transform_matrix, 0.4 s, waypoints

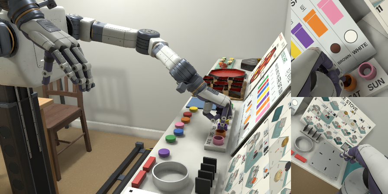R 460 -334 301, 0 0 -100, 100 0 0, 96, tips 15 -12 123, 21 106 124, 4 106 125, -13 107 122, -28 104 102. L 745 61 52, 16 0 -99, -99 0 -16, 0, tips 21 -44 80, 17 -48 125, 6 -44 74, -10 -40 66, -22 -39 59. Base. Camera 848 -796 459, -38 87 -33, 92 38 -5
right matrix: -0.001 1.000 0.000 0.460 1.000 0.001 0.001 -0.334 0.001 0.000 -1.000 0.301; gripper: 0.096; thumb: 0.015 -0.012 0.123; index: 0.021 0.106 0.124; middle: 0.004 0.106 0.125; ring: -0.013 0.107 0.122; little: -0.028 0.104 0.102
left matrix: 0.000 -0.987 0.163 0.745 -1.000 0.000 0.001 0.061 -0.001 -0.163 -0.987 0.052; gripper: 0.000; thumb: 0.021 -0.044 0.080; index: 0.017 -0.048 0.125; middle: 0.006 -0.044 0.074; ring: -0.010 -0.040 0.066; little: -0.022 -0.039 0.059
base: 0.000 0.000 0.000

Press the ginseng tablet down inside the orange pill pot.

right matrix: -0.001 1.000 0.000 0.460 1.000 0.001 0.001 -0.333 0.001 0.000 -1.000 0.301
left matrix: 0.002 -0.974 0.227 0.742 -1.000 -0.001 0.001 0.058 -0.001 -0.227 -0.974 0.028; middle: 0.006 -0.043 0.075; little: -0.022 -0.038 0.060
